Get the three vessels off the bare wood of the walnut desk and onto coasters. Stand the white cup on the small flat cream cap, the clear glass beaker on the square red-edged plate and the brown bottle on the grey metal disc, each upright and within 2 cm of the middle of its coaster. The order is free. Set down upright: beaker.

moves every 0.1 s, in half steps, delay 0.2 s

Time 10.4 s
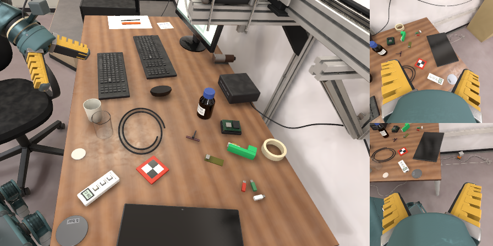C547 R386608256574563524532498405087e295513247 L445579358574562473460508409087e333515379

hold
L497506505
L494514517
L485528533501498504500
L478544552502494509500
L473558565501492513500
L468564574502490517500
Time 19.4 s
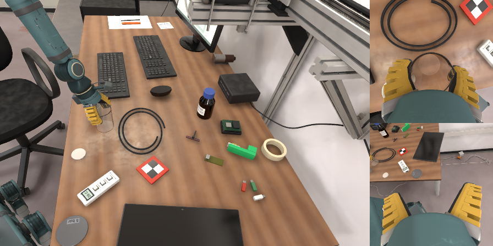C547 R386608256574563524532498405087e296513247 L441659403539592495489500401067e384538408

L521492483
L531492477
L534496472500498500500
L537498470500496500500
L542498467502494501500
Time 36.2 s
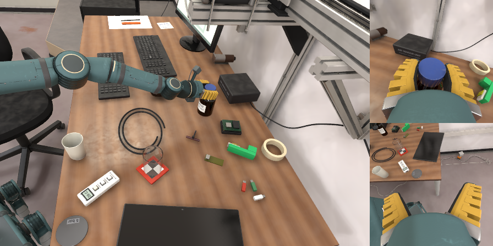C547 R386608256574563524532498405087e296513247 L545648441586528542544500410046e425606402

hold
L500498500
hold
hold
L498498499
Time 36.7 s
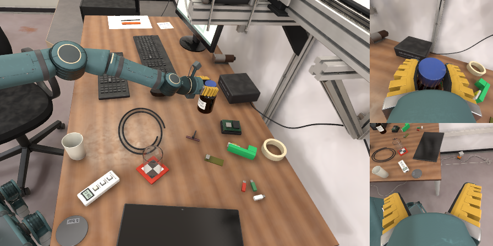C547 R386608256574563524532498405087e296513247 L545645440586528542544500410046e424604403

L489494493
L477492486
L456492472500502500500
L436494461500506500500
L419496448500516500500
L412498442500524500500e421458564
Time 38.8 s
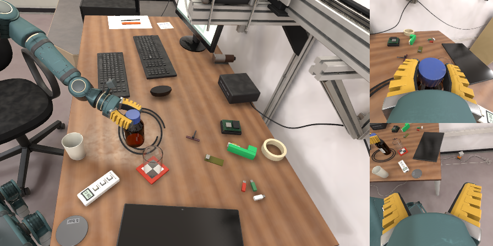C547 R386608256574563524532498405087e295513247 L469643382589528463462500408046e359595439

L450500398500534500500e513514499
L455500397500534500500e528510497
L455500395500534500500e538510496
L457500394500534500500e550508492
L459498396500534500500e559504489
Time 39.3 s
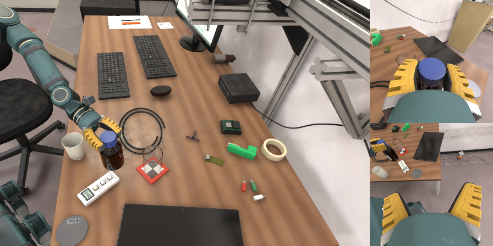C547 R386608256574563524532498405087e296513247 L455643355573528438435500424046e364598439

L457500394499534502500e570502485
L458500398499532502500e575500480
L459498396500534500500e584498472
L460500399500532500500e590498466
L462510407500528500500e586506463
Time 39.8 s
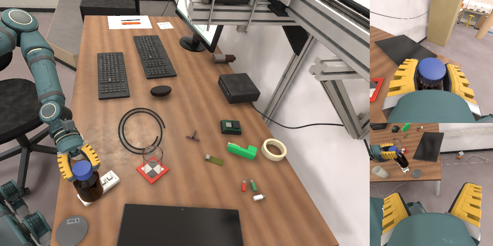C547 R386608256574563524532498405087e296513247 L444643327552528419416500446046e382598434

L470524426500520500500e572518463
L481536454500512500500e546532473
L488544474500508500500e523544483
L496538493e503538495
L500526500500500500524
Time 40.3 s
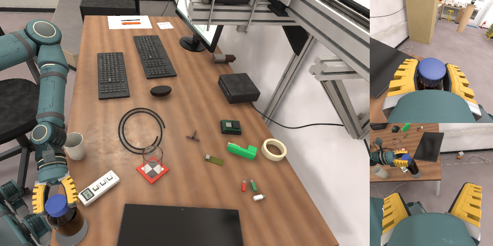C547 R386608256574563524532498405087e296513247 L437649307535528410407500464046e398605426

L499514502
L499508502
hold
hold
hold
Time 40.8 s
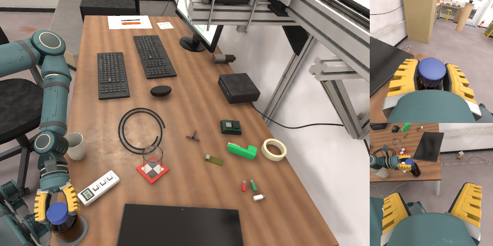C547 R386608256574563524532498405087e296513247 L436654307534527410407500464050e398609426

hold
hold
hold
L498490506500500500517
L496480515
L494468530
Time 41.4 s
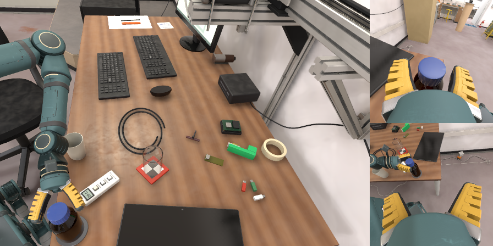C547 R386608256574563524532498405087e296513247 L436654307534527410407500464071e397609426

L496460540
L499456551500498500500
L503452561498496499500
L506446572498496499500
L507446576498494499500
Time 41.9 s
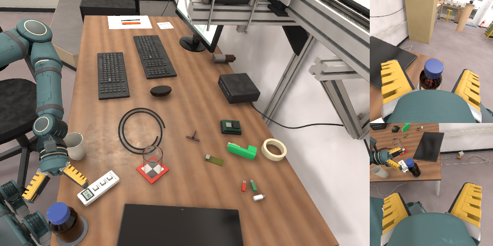C547 R386608256574563524532498405087e296513247 L436643319536527411407500463087e381603434

L509448577498494499500
L509456568498496499500e416518513
L509468552498498499500e440520507
L506478533498498499500e466506504
L503490513e487498501
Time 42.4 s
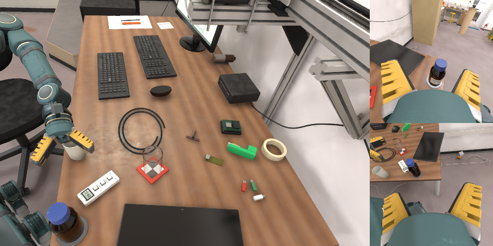C547 R386608256574563524532498405087e296513247 L438631338539526412409500459087e359605439

Le496500501
hold
L500500500
hold
L500500500
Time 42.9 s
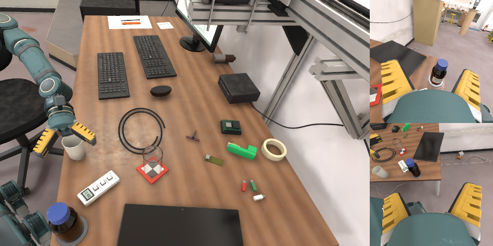C547 R386608256574563524532498405087e296513247 L438630339540526412409500459087e357604439

hold
hold
hold
hold
hold
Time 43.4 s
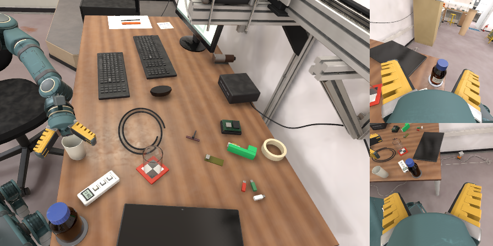C547 R386608256574563524532498405087e296513247 L438630339540526412409500459087e357604439

hold
hold
hold
hold
hold
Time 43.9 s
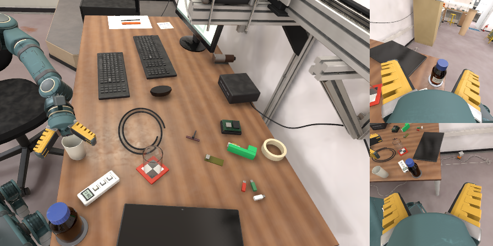C547 R386608256574563524532498405087e296513247 L438630339540526412409500459087e357604439

done
